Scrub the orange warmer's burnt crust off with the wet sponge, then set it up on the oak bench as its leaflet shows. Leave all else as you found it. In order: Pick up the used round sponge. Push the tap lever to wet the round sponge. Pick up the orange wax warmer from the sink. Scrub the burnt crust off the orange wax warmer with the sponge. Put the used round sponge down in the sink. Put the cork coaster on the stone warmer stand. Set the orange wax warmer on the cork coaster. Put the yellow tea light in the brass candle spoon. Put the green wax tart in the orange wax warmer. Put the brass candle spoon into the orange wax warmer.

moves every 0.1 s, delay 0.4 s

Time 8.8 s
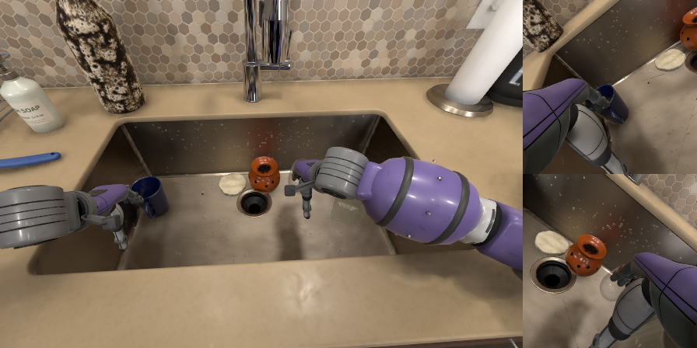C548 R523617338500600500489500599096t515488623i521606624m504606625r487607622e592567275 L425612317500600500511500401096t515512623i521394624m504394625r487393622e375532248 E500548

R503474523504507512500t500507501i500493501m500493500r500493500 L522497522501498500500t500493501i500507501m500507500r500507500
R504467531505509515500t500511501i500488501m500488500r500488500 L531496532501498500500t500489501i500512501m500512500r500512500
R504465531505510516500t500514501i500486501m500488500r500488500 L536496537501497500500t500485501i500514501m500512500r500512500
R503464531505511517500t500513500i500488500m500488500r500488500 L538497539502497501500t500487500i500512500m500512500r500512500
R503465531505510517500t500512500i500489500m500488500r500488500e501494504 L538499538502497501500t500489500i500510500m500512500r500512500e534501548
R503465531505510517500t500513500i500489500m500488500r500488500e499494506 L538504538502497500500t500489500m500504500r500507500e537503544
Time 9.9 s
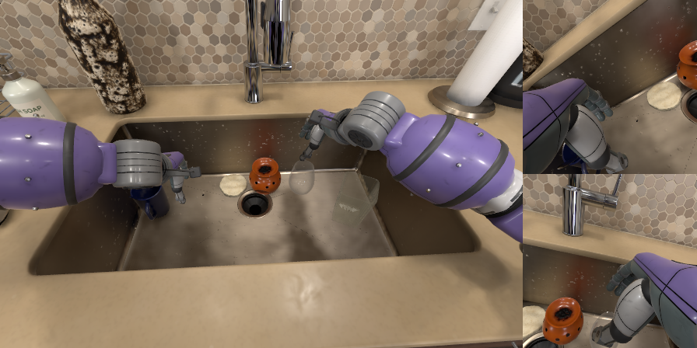C548 R524589363460590519519488597051t515514624i521580626m504581625r488581622e593562278 L452612345499600503518503402059t515489624i521416625m504413625r488414622e398533284 E500548

R502466530506510516500t500505499i500495499m500496499e487499510 L529536529
R502467530506510516500t501517496i500489498m500492499e486499511 L527534528502498501500
R502467530505510516500t500497500i500501500m500499500 L524530525502498501500
R501468530505510516500t500494501i500504501 L519525519
R501466530506510516500 L509513512
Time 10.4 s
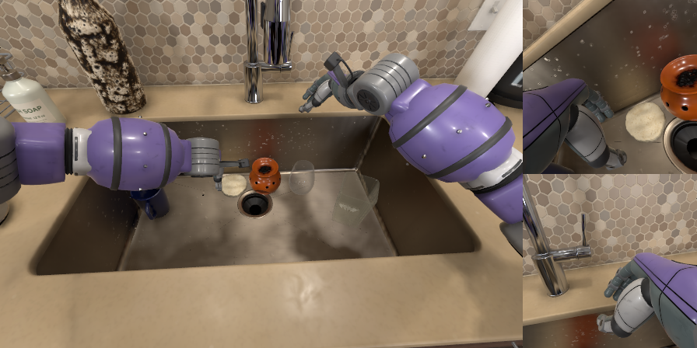C548 R525570380441572536540488591032t515524624i521570625m504573625r488572622e587562283 L469627362499600505523505403057t515489624i521417625m504416625r488416622e421544296 E500548

R501468529506511516500 L502505504501500500500
R501468528505511516500
R500472526504509514500
R500482516503506508500
R500494506502503503500
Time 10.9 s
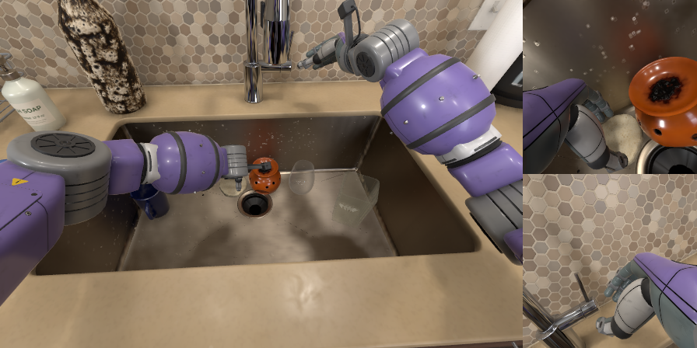C548 R525551396431549553559495581034t515522624i521572625m504572625r488572622e577560290 L477637371498600506525506403058t515490624i521416625m504416625r488416622e436553298 E500548

hold
hold
Re504496500
R499500500e511489500
Re516482500
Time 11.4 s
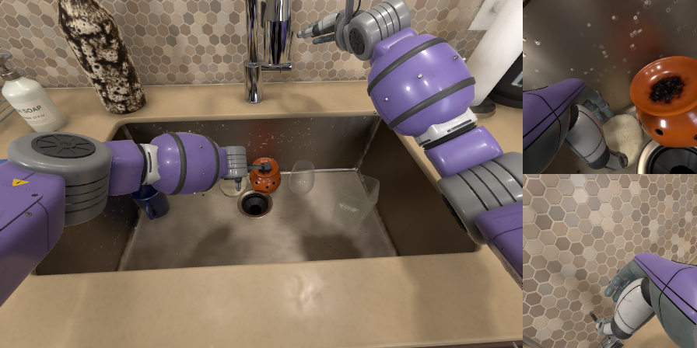C548 R525543404430537561566500575035t515522624i521572625m504572625r488572622e571558293 L477637371498600506525507403058t515490624i521416625m504416625r488416622e436553298 E500548

Re518478500
Re517476500
Re515476500
Re513476500
Re511475500
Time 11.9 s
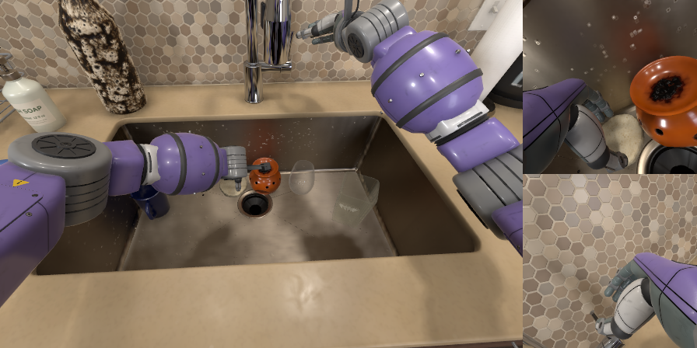C548 R525543404430537562566500575035t515522624i521572625m504572625r488572622e576552294 L477637371498600506525507403058t515490624i521416625m504416625r488416622e436553298 E500548

Re509475500
Re507474500
Re505475500
Re503474500
Re502476499
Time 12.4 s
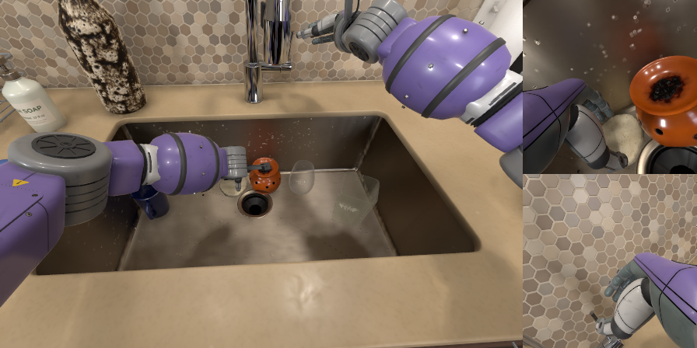C548 R525543404430537562566500575035t515522624i521572625m504572625r488572622e582539294 L477637371498600506525507403058t515490624i521416625m504416625r488416622e436553298 E500548

hold
hold
R500500500
hold
hold
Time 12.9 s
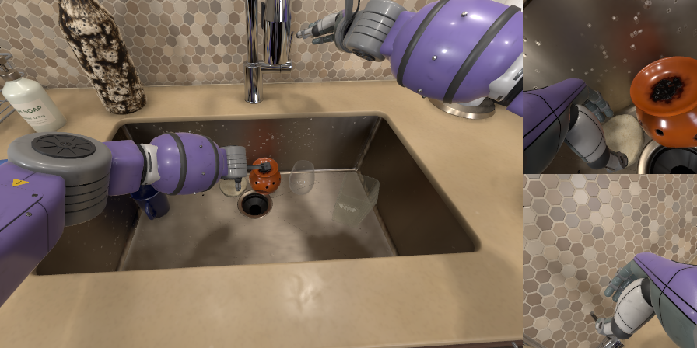C548 R525543404430537562566500575035t515522624i521572625m504572625r488572622e584529294 L477637371498600506525507403058t515490624i521416625m504416625r488416622e436553298 E500548

L500511500
L500521501
L500524500
L500521500501499500500
L500518500
L500515500t500497500i500503500m500503500r500503500
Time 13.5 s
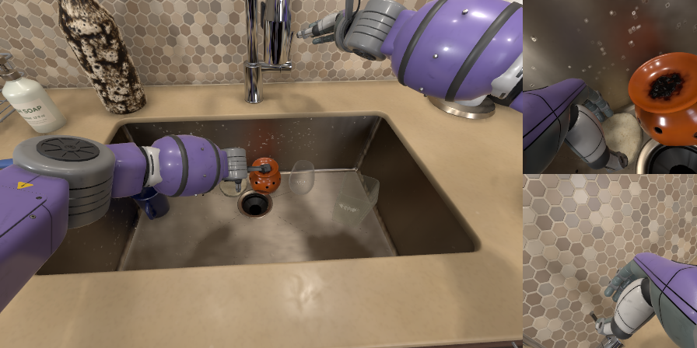C548 R525543404430537561566500575035t515522624i521572625m504572625r488572622e584528294 L477641371498600506525506403058t515490624i521416625m504416625r488416622e438556297 E500548

L500511500t500495500m500501500r500506500
L499508501t501481498i500510499m500505500
L499507501t502466492i500518497m500509499r500505500
L499507501500500500500t504455485i500525495m500514498r500505500
L499506501i499524495m500514498r500507500e504501500
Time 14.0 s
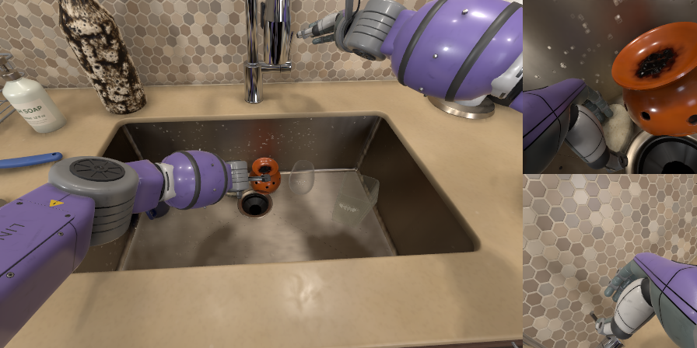C548 R525543404430537562566500575035t515522624i521572625m504572625r488572622e584528294 L477648372498600508525509404055t515488624i521418625m504418624r488418622e443562296 E500548

L499506501t502479492m500512499r500509500e504500500
L500506500499501499500t500496500i499514497r500510500e504502499
L500506499500501500500t499504504i500510498m500506500r500509500e503503498
L500506500500500500500t499507504i501507499m500504500r500508500e503504498
L499506500500500500500t499506503i501505500m500503501r500507500e503504499
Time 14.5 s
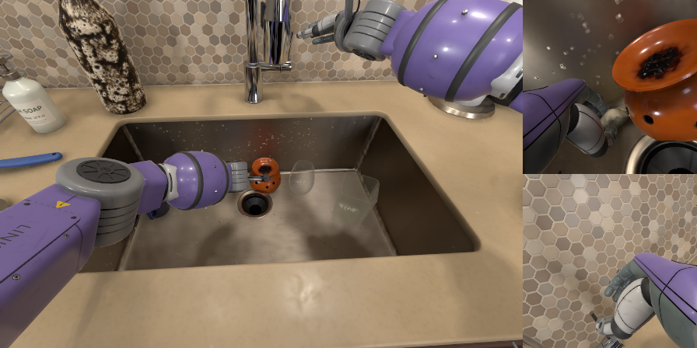C548 R525543404430537561566500575035t515522624i521572625m504572625r488572622e584528294 L477648374497599510525510404004t518451615i520433624m504431623r488427622e444562296 E500548

L499506500500500500500t499503502e502503499
L499506500501500500500t499498500m500502501
L500506500501500500500t501487495i499510497m500505499r500504499
L499506501502500500500t502478491i499514496m500507499
L499506501502500500500t504468483i499520492m501510497r500504499
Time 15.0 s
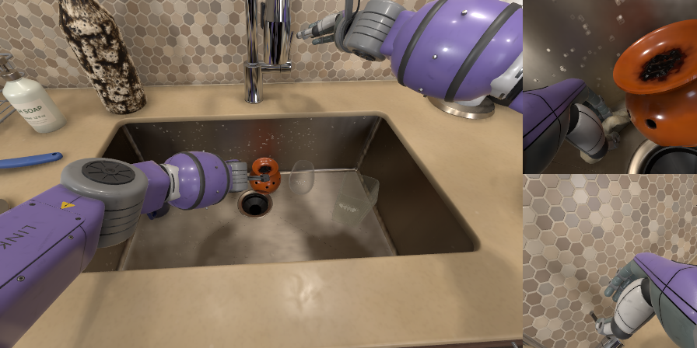C548 R525543404430537561566500575035t515522624i521572625m504572625r488572622e584528294 L476648375497599513525513404012t517463622i521437624m504435624r487435622e445562296 E500548

L500504500502500500500t503470483i500520492m501509497
L500492496501500500500t503471484i500521491m501510497r500503500
L500478493501500500500
L500464489505503500500i496522490m500512496r501504500
L500456486509506501500t504476486r501505500e463472504
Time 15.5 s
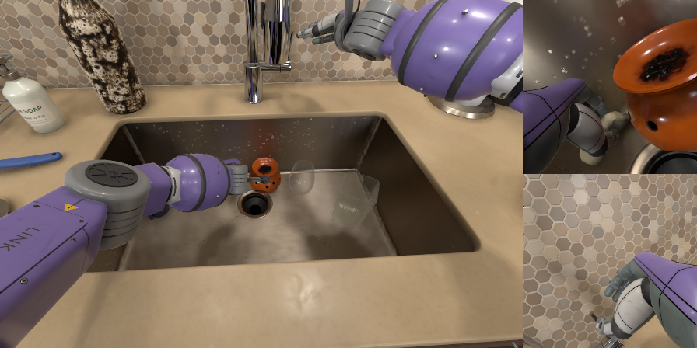C548 R525543404430537561566500575035t515522624i521572625m504572625r488572622e584528294 L476648377495598518524518405001t518455619i521439624m504439623r487439622e446563295 E500548

L500459484512508502500t504476486i491520491m500515494e466475501
L502465484514510502500i489517492m500515493r500505499e471483498
L505470482515512502500t505477486e474489495
L509469482514513501500t505477487i492520492e478489495
L515471482511514500500t506478487i500524490m501513495e482489496
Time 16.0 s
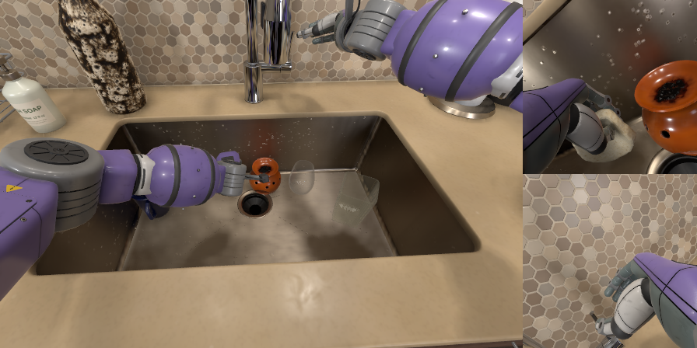C548 R525543404430537561566500575035t515522624i521572625m504572625r488572622e584528294 L476631371495595530517530406000t515450618i530444623m504438626r488442623e430552297 E500548

L522472481509516499500t508478488r500502500e486490497
L526474481508517499500t508479489i504523491m502512495e490490498
L530474480507518499500t505481491i500521492m502511496r500503500e494489500
L530475480506518499500t504484493i498518493m501509496e494489500
L531475480506518498500t503486494i497515494e495490500
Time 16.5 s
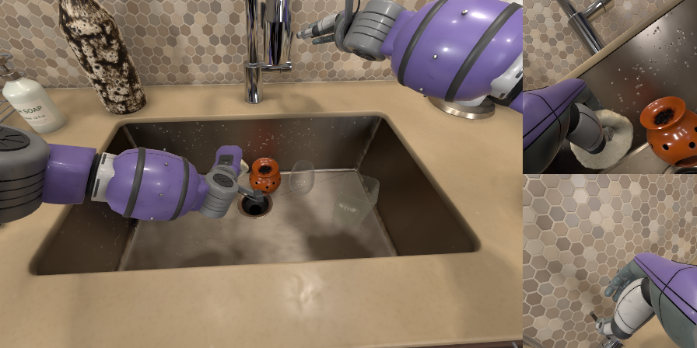C548 R525543404430537561566500575035t515522624i521572625m504572625r488572622e584528294 L482616363503587550497550413000t512451619i518440625m503441625r487445622e420547295 E500548

L526478483505515498500t503488495i500515495m501508497r500502499
L522482486504513499500t503490496i500513495m501506497
L513490492t502492497i499511496m501505498
L505496497501503500500t502493498i499510497
L500500500t501494498i498509497
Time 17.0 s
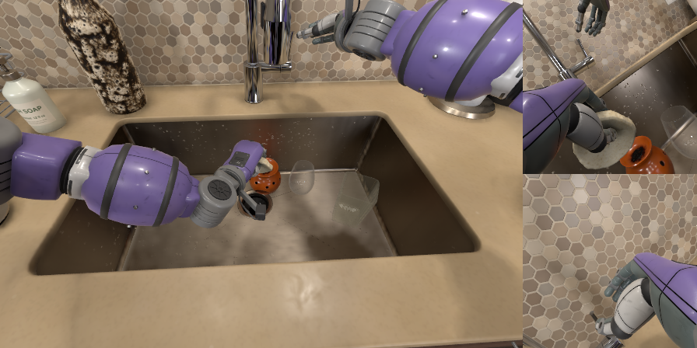C548 R525543404430537561566500575035t515522624i521572625m504572625r488572622e584528294 L499602352523579556471561426000t514455622i522441626m503442625r487447622e416541295 E500548

hold
Lt501494498i499508497m500504499
Lt500495499i500507498m500503499
R497502505
R492505513 Lt500495499
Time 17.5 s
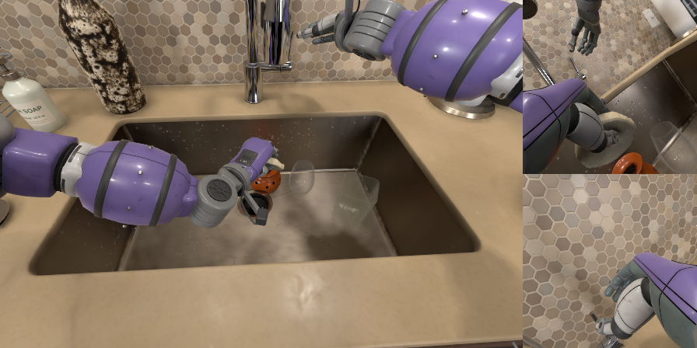C548 R525543404430537561566500575035t515522624i521572625m504572625r488572622e584528294 L502599350527578556466562430001t515458623i521441626m504443625r487448622e416540295 E500548

R487507519 Lt500495499i499506498r500502500
R487508521 Lt500496499i499505498
R489508519500500500500 Lt500497499
R492507517e475498509 Li500504499
R498505513500500500500e483497505 Lt500497499m500502500
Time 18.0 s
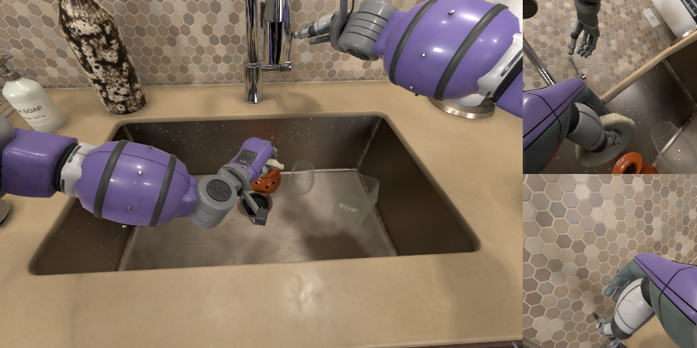C548 R522545408430537561566500575035t515522624i521572625m504572625r488572622e578529297 L502599350527578556466562429003t515461624i521442626m504443626r487448622e416540295 E500548

R506503507
R513504502t499501500 Lt500497499
R516504501t498504500
R515504501t497507500
R512503501t496510499
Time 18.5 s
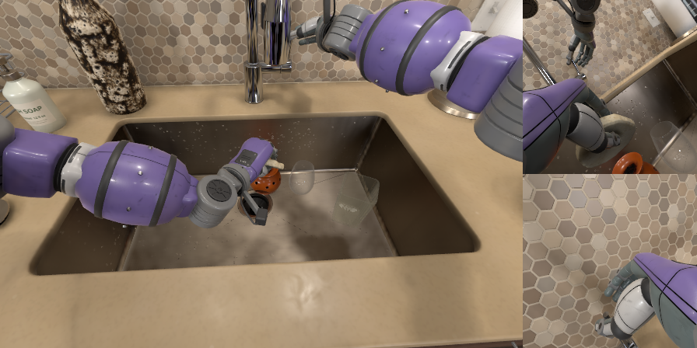C548 R519548416430537561565500576038t517519624i521572625m504572625r488572622e569529300 L502599350527578556466562429005t515463625i521442626m504444626r487449622e416540295 E500548

Rt495513499 Lm500501499
Rt495514498 Li500503499
Rt494515498
Rt494516497
Rt494516497
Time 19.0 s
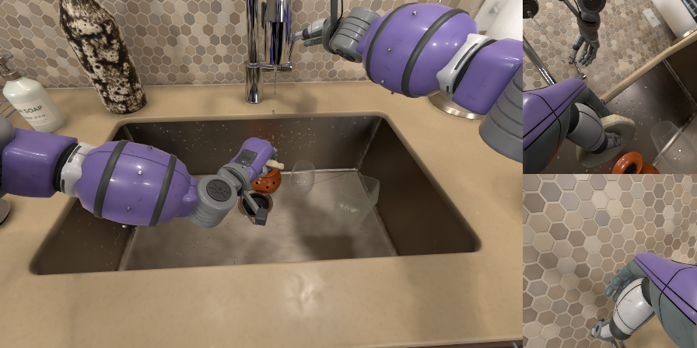C548 R523549416430537561565500576043t518514625i521572625m504572625r488572622e570529300 L502599350527578556466562429006t515464625i521442626m504444626r487449622e416540295 E500548

Rt494517497
Rt495516497
Rt495516497
Rt496515497
hold
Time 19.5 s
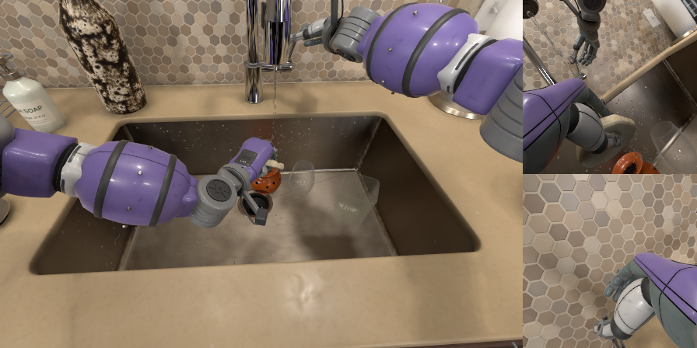C548 R523548416429537561565500576038t515519625i521572625m504572625r488572622e570529300 L502599350527578556466562429006t515464625i522442626m504443626r487449622e416540295 E500548

hold
Rt497514497
hold
Rt497514497
hold
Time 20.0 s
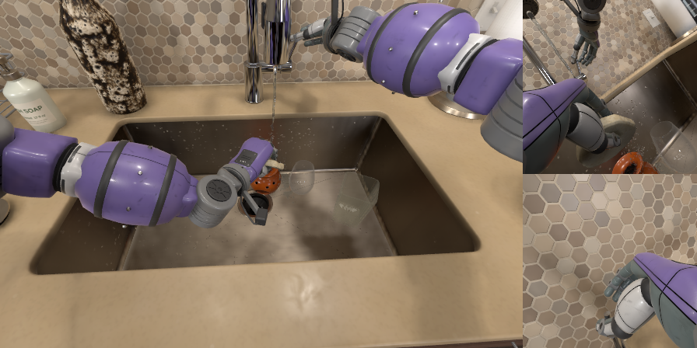C548 R523548416429537561565500576035t514521624i521572625m504572625r488572622e570529300 L502599350527578556466562429006t515464625i522442626m504443626r487449622e416540295 E500548

hold
hold
Rt498514497
hold
hold
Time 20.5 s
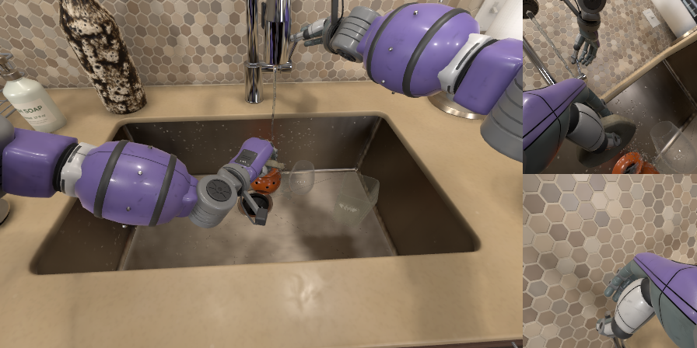C548 R523548416429537561565500576035t514522624i521572625m504572625r488572622e570529300 L502599350527578556466562429006t515464625i522442626m504443626r487449622e416540295 E500548

hold
hold
R508500494500499500500t499506499i500497500m500497500r500496500
R511497486500496500500t500501500i500491500m500492500r500491500
R518496479501494501500t500503500i500498500m500499500r500495500
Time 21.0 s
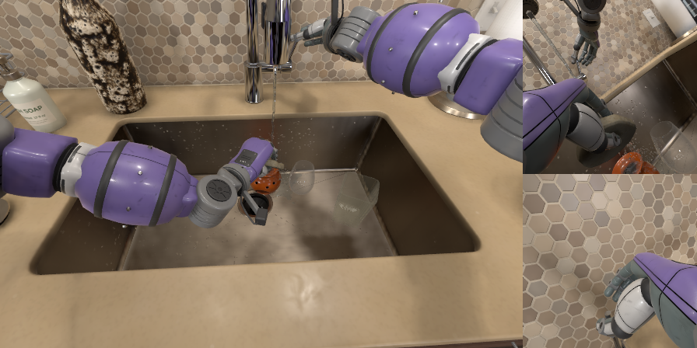C548 R523548416429537561565500576034t514522624i521572625m504572625r488572622e570529300 L502599350527578556466562429006t515464625i522442626m504443626r487449622e416540295 E500548

R522496477501493501500t501518496i500493498m500498499
R514498484501495501500t503535488i499484494m500493497r500498500
Rt505541480i499477491m500488495
Rt499491503i500502502m500498501r500496500
R500500500t499485507i501504503m500500503r500495500
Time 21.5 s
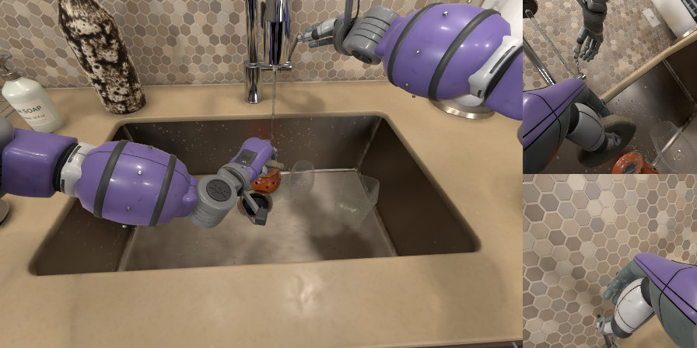C548 R527547409426536557561500579027t515525624i521567625m504567625r488566622e578529297 L502599350527578556466562429006t515464625i522442626m504443626r487449622e416540295 E500548

Rr500495500
Rt499496503i500498501m500497501r500494500
Rt500502501i500496500m500495500r500494500
Rt500504501i500496500m500495500r500494500
Rt500504500i500495500m500495500r500494500
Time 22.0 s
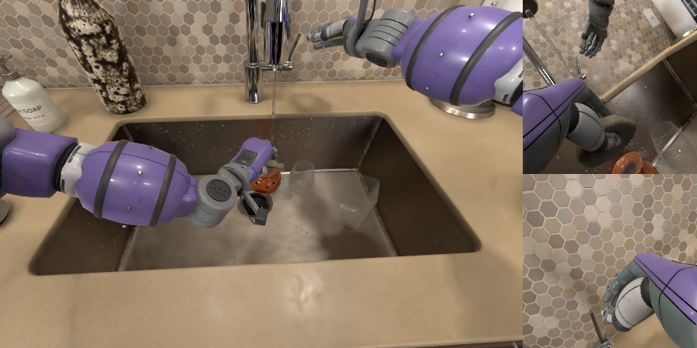C548 R529547407424535555558500581011t515536623i521561625m504562625r488560622e584529293 L502599350527578556466562429006t515464625i522442626m504443626r487449622e416540295 E500548

Rt500505500i500496500m500495500
Rt500505500i500495500m500495500
R499500501t500505498i500496499m500498499
R492502504t502517493i499490496m500495497
R485503508t504530485i498482492m501491496
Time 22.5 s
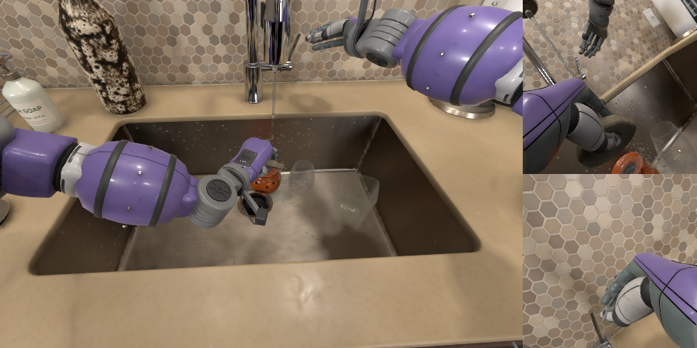C548 R529547407424535555558500581001t515539624i521555625m504555625r487552622e584529293 L502599350527578556466562429006t515464625i522442626m504443626r487449622e416540295 E500548

R483503508t503523490i499486494m501494497
R484501506t502512495i499491496m500497499e485498508
R484499503t501502499i497496498m500499500r500496500
R481497501t501500500m500499500
R479497500t502501500i498494498m500498499r500501500
